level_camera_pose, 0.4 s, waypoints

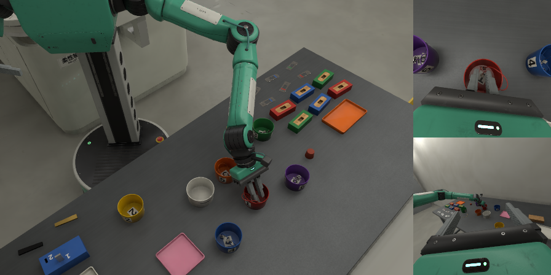R -532 596 685, 98 7 -18, -18 -1 -98, 110. L 149 974 581, 31 84 -44, -83 1 -56, 17. Camera 1010, -1 76 65, 100 1 0
R367649421598507482482499402110 L537744395531584456417501444017

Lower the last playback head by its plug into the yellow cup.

L531729405531584456417501444026
